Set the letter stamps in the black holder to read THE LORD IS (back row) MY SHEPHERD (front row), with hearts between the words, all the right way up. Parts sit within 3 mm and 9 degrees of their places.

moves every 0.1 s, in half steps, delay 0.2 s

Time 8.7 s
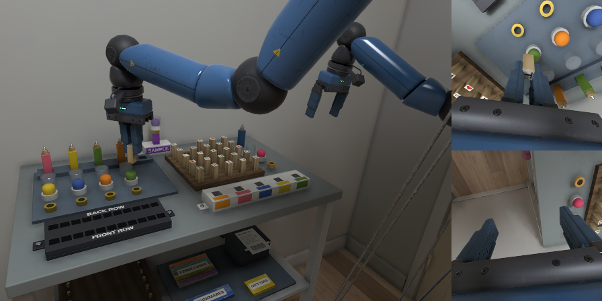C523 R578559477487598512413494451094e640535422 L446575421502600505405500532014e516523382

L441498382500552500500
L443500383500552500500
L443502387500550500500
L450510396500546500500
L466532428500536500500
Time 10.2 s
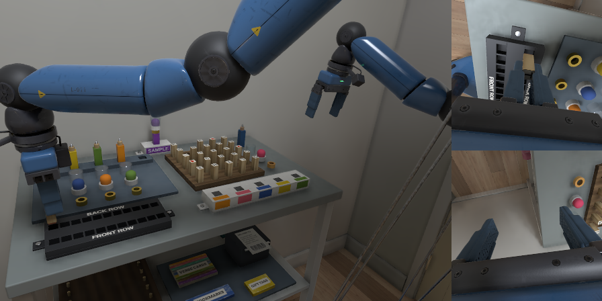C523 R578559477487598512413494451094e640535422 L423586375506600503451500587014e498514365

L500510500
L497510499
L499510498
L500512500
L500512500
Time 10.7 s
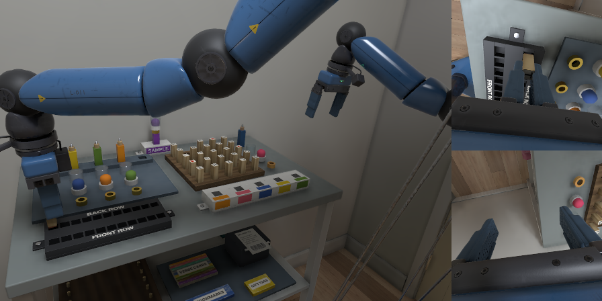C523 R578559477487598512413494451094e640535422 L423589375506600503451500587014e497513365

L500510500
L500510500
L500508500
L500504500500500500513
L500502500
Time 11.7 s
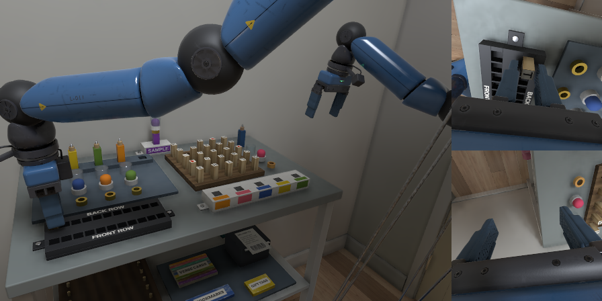C523 R578559477487598512413494451094e640535422 L423593375506600503451500587027e496511365

L502488499
L503476501
L514460511
L530450525
L557462547500498500500
L583480568
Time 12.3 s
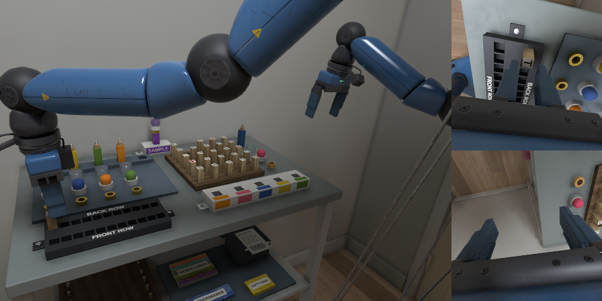C523 R578559477487598512413494451094e640535422 L425586377506600503451500587027e499514365

L598494578498496501500
L600498582498494501500
L600500584498494501500
L602502583498496501500
L601502581498496501500
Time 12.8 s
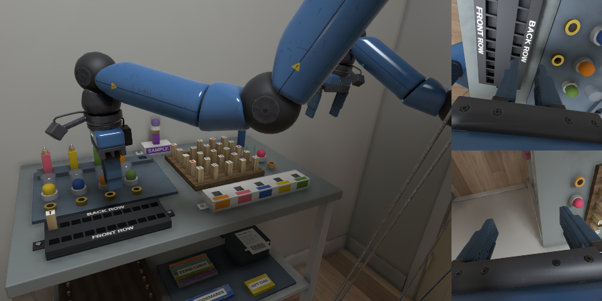C523 R578559477487598512413494451094e640535422 L448582396504600502448500585027e520527370

L600502582501494502500
L600500582501494502500
L600500582498496501500
L596502579498496501500
L591504573500494500500
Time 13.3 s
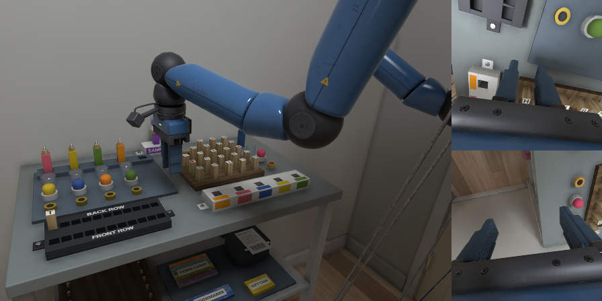C523 R578559477487598512413494451094e640535422 L475582418501600501444500583027e538533371

L575504561500494500500
L557508547500496500500
L537510533
L520512517
L508508507
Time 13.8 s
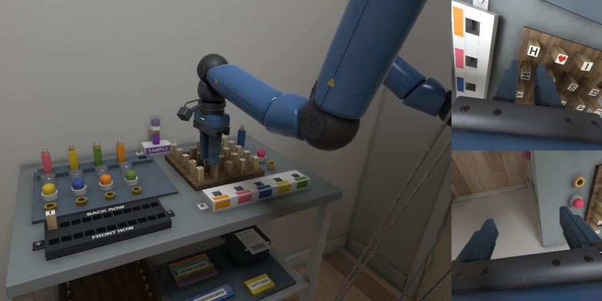C523 R578559477487598512413494451094e640535422 L496583435500600500441500581027e545534373

hold
hold
hold
L499508498
L497518499501498502500
L498526501
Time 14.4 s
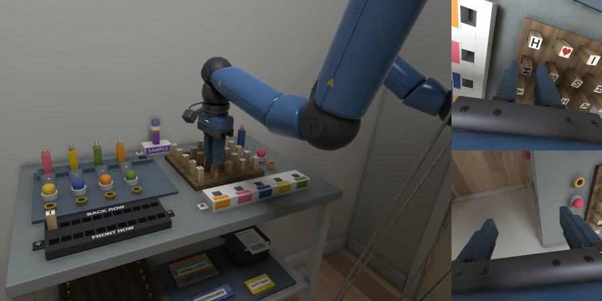C523 R578559477487598512413494451094e640535422 L497585436500600500441500581027e546534374

L500530500
L500524500
L500516500500500500473
hold
hold
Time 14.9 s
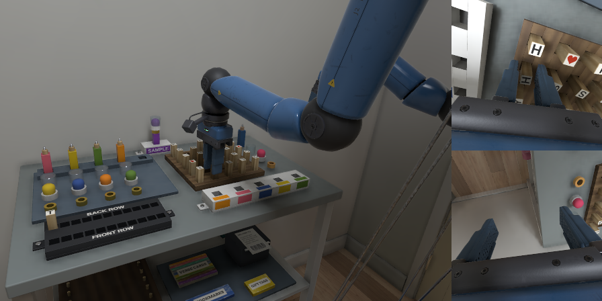C523 R578559477487598512413494451094e640535422 L497591436500600500440500580027e546534373

hold
hold
hold
L500498500
L500488500
L499476498
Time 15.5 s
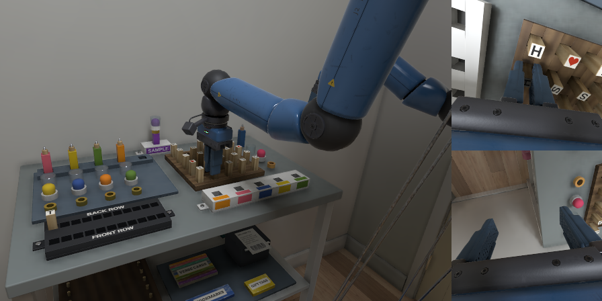C523 R578559477487598512413494451094e640535422 L497592436500600500440500580014e546534373

L499452498500490500500
L495432494500476500500
L473426473500450500500
L451434451499424498500
L427462431499406498500
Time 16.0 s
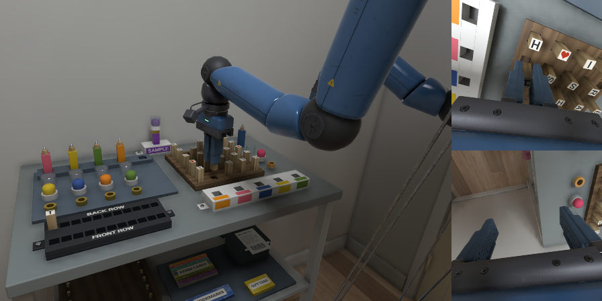C523 R578559477487598512413494451094e640535422 L496582436499600501433499575014e546534373

L413488421499396498500
L407500417498392501500
L406502415498392501500
L407500417498392501500
L406500420500392500500
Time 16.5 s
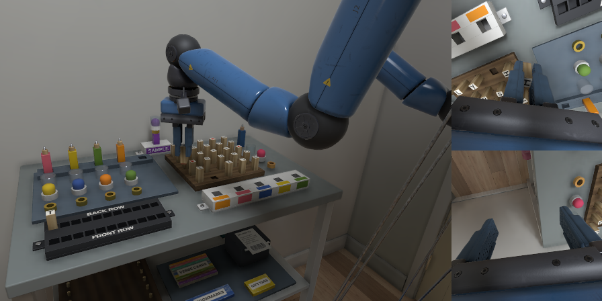C523 R578559477487598512413494451094e640535422 L474573415500600500401500486014e537533371

L406500420500392500500
L404500421498390501500
L402500422498390501500
L404502425499392503500
L411514431499398503500
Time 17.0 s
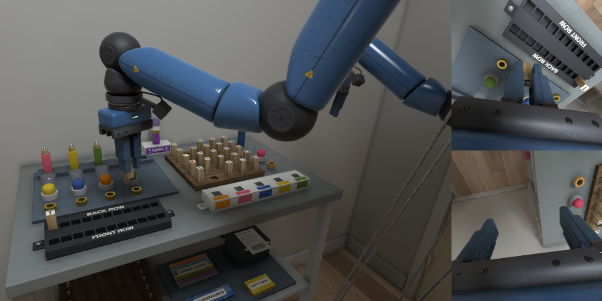C523 R578559477487598512413494451094e640535422 L451573395501600500453501412014e525529370

L424530442500408500500
L451548464500430500500
L477558485499452503500
L492550497499476503500
L498530501501492502500
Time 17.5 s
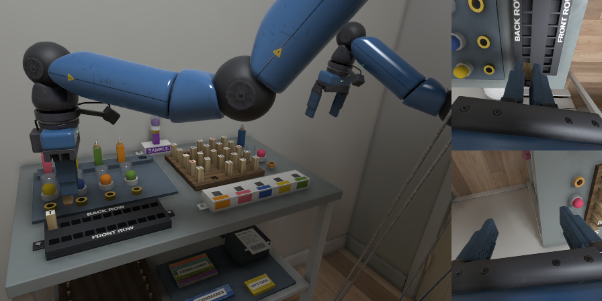C523 R578559477487598512413494451094e640535422 L429580378501600500538500408014e508521366

L501514502
L503504501500500500500
hold
L500500500
hold
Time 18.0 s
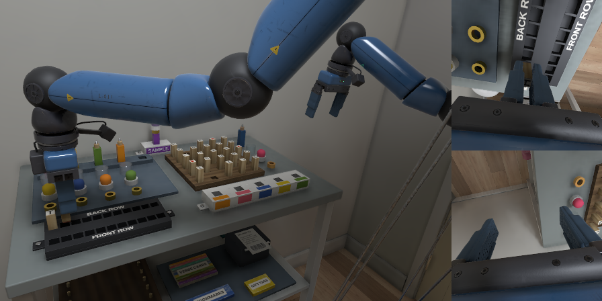C523 R578559477487598512413494451094e640535422 L428587378500600500549500413014e507520366

L497502499
L494506496
L496508496
L499510498
L500510500
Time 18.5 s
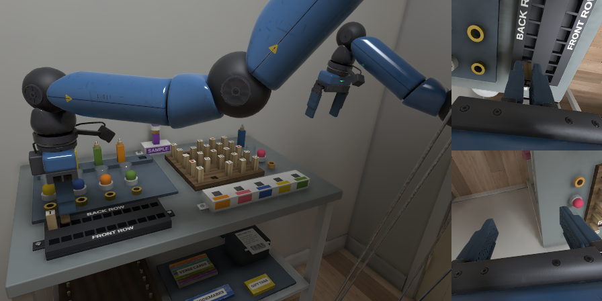C523 R578559477487598512413494451094e640535422 L428588378500600500549500413014e506520366

L500510500
L500510500
L500510500
L500508500
L500506500500500500513
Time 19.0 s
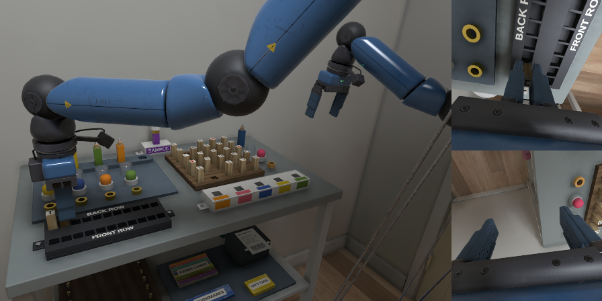C523 R578559477487598512413494451094e640535422 L427591377500600500549500413014e506519366

hold
L500500500
hold
hold
hold
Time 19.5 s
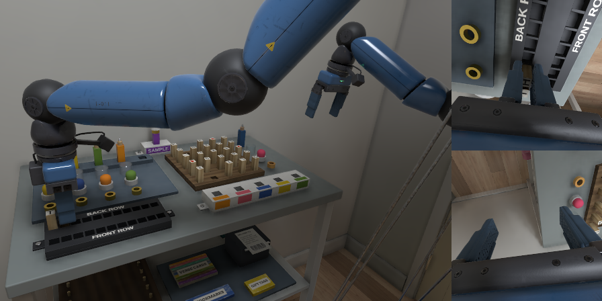C523 R578559477487598512413494451094e640535422 L427593377500600500549500413024e505519366

hold
hold
L500490500
L504476503
L509460513
L517450529500500500503
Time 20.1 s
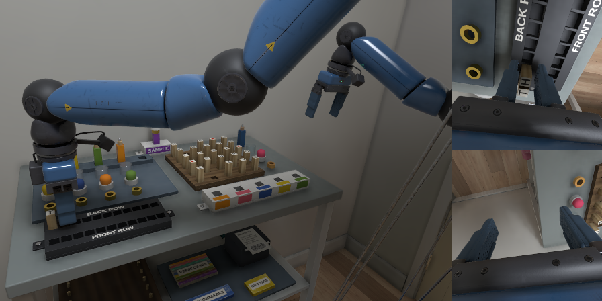C523 R578559477487598512413494451094e640535422 L427592377500600500549500413027e505519366

L535462561
L552480590
L559492604
L559498609
L561500608
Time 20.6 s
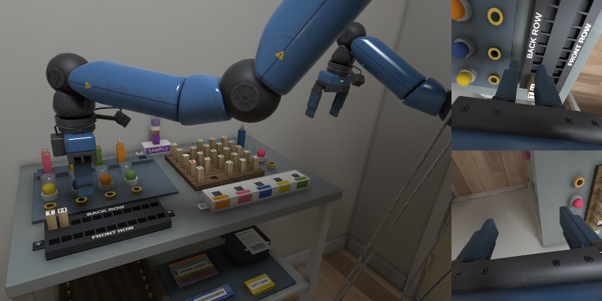C523 R578559477487598512413494451094e640535422 L435582390499600500549500413030e512523370

L561500608502498499500
L561500608
L561500608
L561500608
L561500608
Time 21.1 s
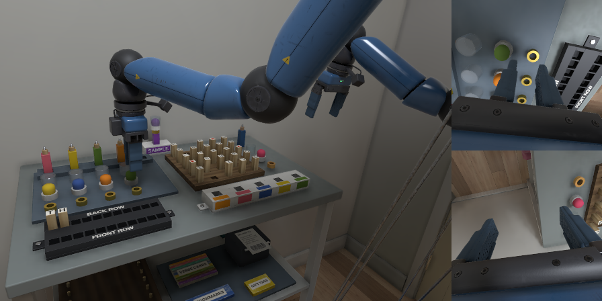C523 R578559477487598512413494451094e640535422 L451582420499600500550500413030e521525380

L561500608503498501500
L561500608
L560498606
L560498606
L558500603
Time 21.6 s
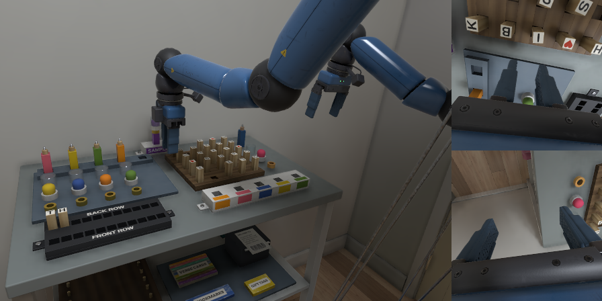C523 R578559477487598512413494451094e640535422 L470582453499600501550501414030e525521396

L553500596
L545502580
L536506562502498499500
L522510538
L512508519
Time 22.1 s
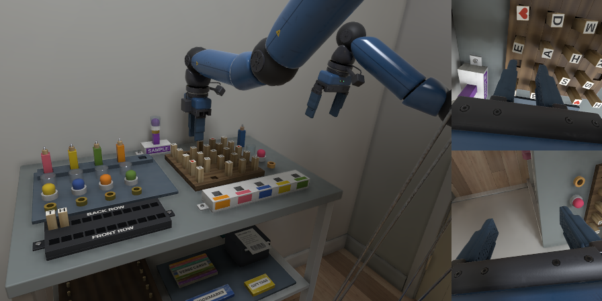C523 R578559477487598512413494451094e640535422 L483583477499600501550501414030e526513409

L505506506
hold
hold
hold
L500508500
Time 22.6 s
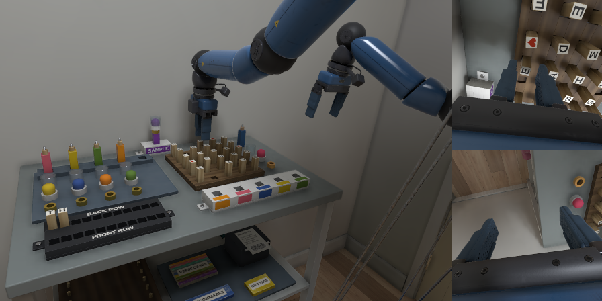C523 R578559477487598512413494451094e640535422 L486585483499600501551502414030e526510414

L500518500
L500526500
L499530498
L500524500
L500516500501500502470
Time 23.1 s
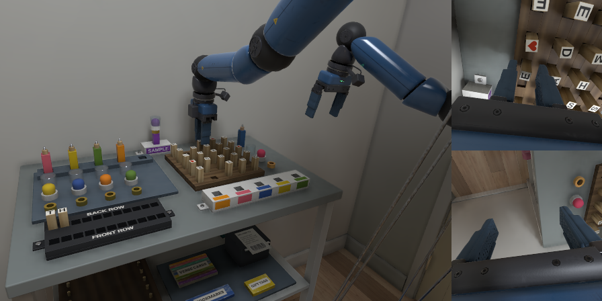C523 R578559477487598512413494451094e640535422 L487589483499600501551501414030e525508415

hold
hold
hold
hold
hold
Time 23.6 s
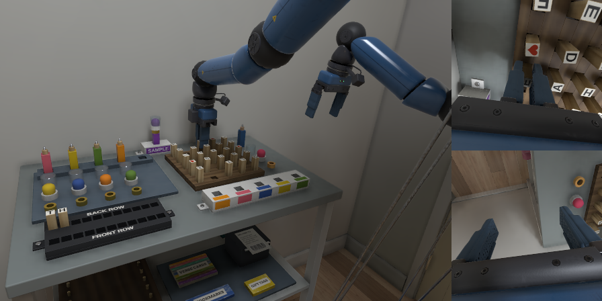C523 R578559477487598512413494451094e640535422 L486592483499600502551502414015e525507416

L500498500
L500488500
L500474500
L498452496
L493434486
L476436452499502498500
L459448418
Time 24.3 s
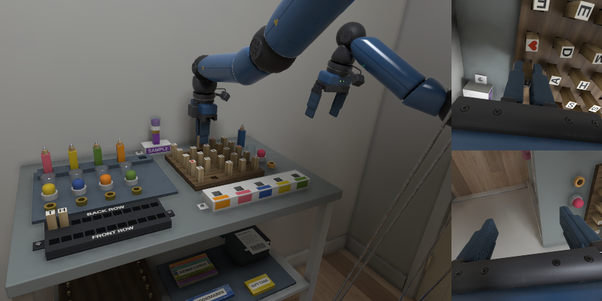C523 R578559477487598512413494451094e640535422 L486586483498600502551502414015e526510414

L445470396
L440490385
L438500381
L438502381
L439500383498502501500
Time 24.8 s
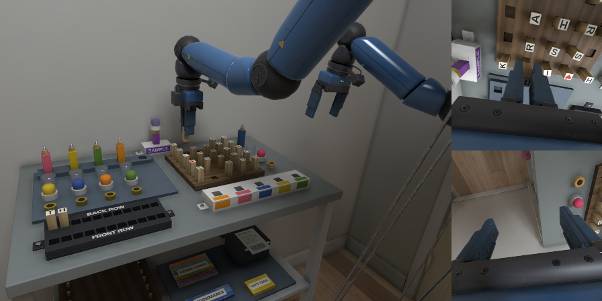C523 R578559477487598512413494451094e640535422 L473575457499600502550502414015e525522394

L441500382
L439500383497500499500
L439500383497500499500
L438500381
L439500383
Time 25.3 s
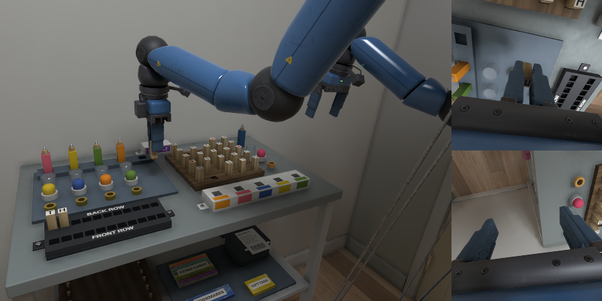C523 R578559477487598512413494451094e640535422 L456575425500600501550501413015e522526380

L440500385498502501500
L440500385
L442508390
L449520403498500501500
L464538433
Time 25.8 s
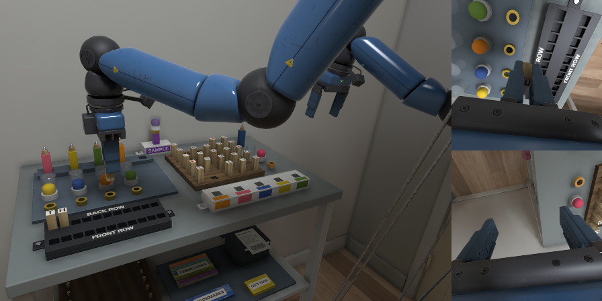C523 R578559477487598512413494451094e640535422 L440576393500600501549501413015e515525369

L478552464
L489544488
L496528497
L501512502
hold
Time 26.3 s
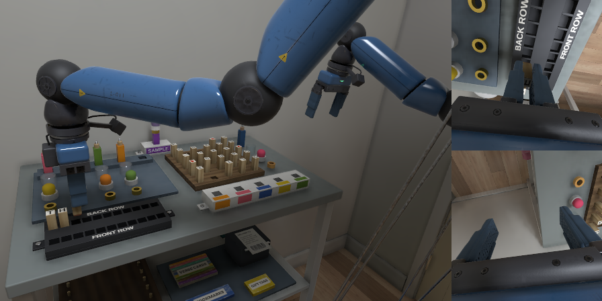C523 R578559477487598512413494451094e640535422 L433586380500600500549500413015e511523366

hold
L500500500
hold
L497502499
L494506496
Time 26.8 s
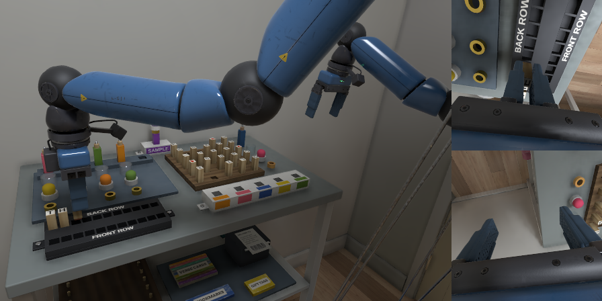C523 R578559477487598512413494451094e640535422 L433587381500600500549500413015e511523366

L496508496
L499508498
L500510500
L500510500
L500510500
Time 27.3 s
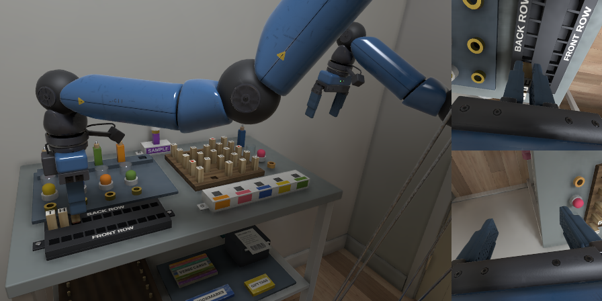C523 R578559477487598512413494451094e640535422 L432589380500600500549500413015e510522366

L500512500
L500508500
L500506500500500500513
hold
L500502500
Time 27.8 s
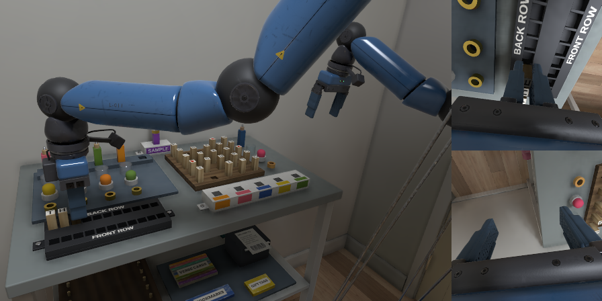C523 R578559477487598512413494451094e640535422 L432592380500600500549500413015e510522366

hold
hold
hold
L502488499
L503476501
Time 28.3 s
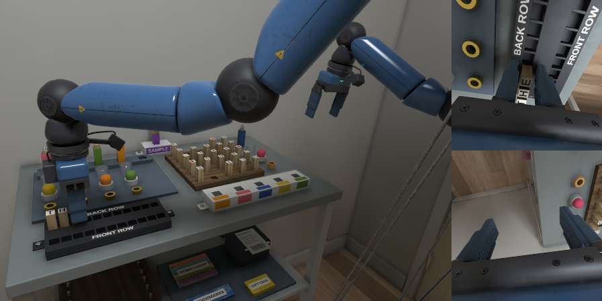C523 R578559477487598512413494451094e640535422 L432593380500600500549500413028e510522366

L510460511500504500500
L523450529500508500500
L546460555500522500500
L566480581499538498500
L577494595499554498500
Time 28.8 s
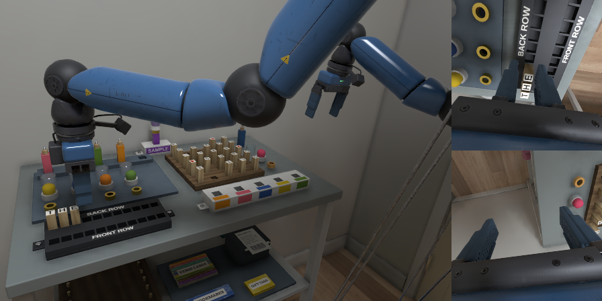C523 R578559477487598512413494451094e640535422 L435584384499600500544501410028e513524367

L578498597500564500500
L580500596500570500500
L580500596499570498500
L578500597499570498500
L578500597502570499500
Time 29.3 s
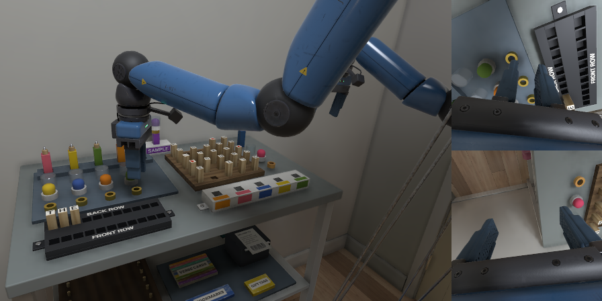C523 R578559477487598512413494451094e640535422 L458582413499600499483499401028e528530375

L576502594502570499500
L571502587500568500500
L559504573500562500500
L544506556501554497500
L527510536501538497500
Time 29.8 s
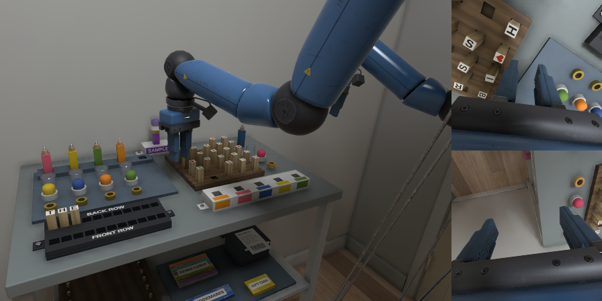C523 R578559477487598512413494451094e640535422 L478583437499600499427499432028e535530381

L513510518502522499500
L505508506
L503502501500502500500
hold
hold
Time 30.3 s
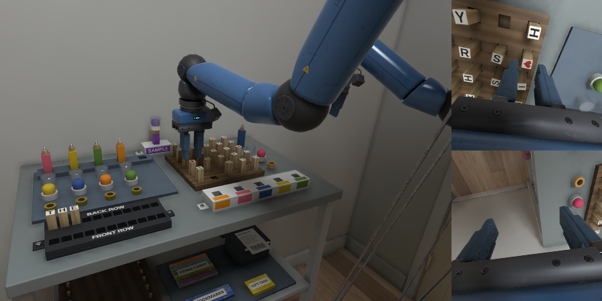C523 R578559477487598512413494451094e640535422 L482585442500600500415500448028e535530383

L500508500
L500518500
L500526500
L501530497
L499524498
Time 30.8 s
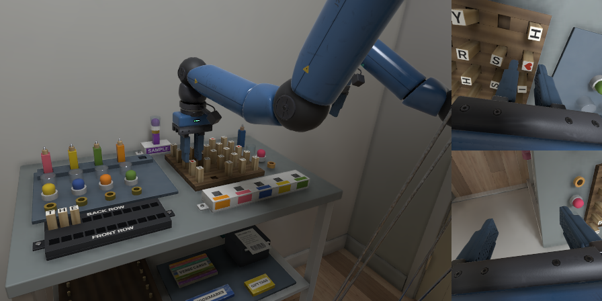C523 R578559477487598512413494451094e640535422 L482588443500600500415500448028e536530383

L500516500500500500473
hold
hold
hold
hold
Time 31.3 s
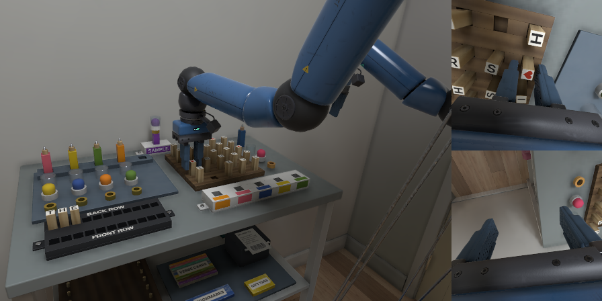C523 R578559477487598512413494451094e640535422 L482592443500600500415500448028e535530383

hold
L500498500
L500488500
L499474498500502500500
L496454493500508500500
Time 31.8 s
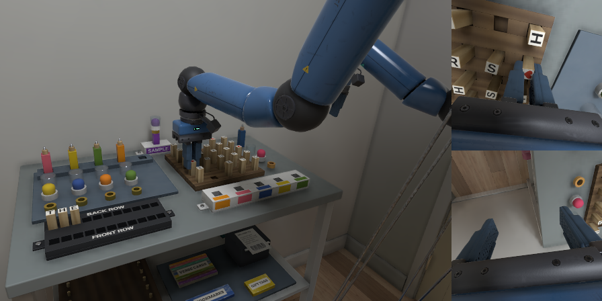C523 R578559477487598512413494451094e640535422 L482592443500600500415500448014e535530383

L490436485500518500500
L467442456500538500500
L443460426500556500500
L430480405500568500500
L425494399500576500500
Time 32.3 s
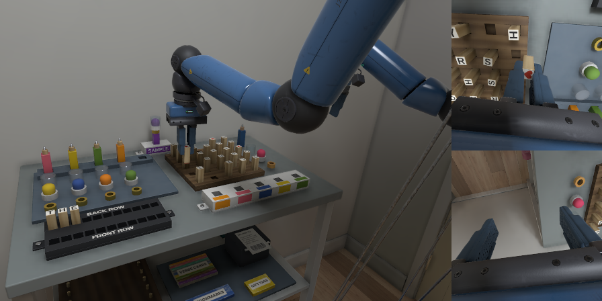C523 R578559477487598512413494451094e640535422 L477579436500600500405500467014e535530382

L423500396498580501500
L423500396498582501500
L423500396498582501500
L424500397499580503500
L425504399499576503500
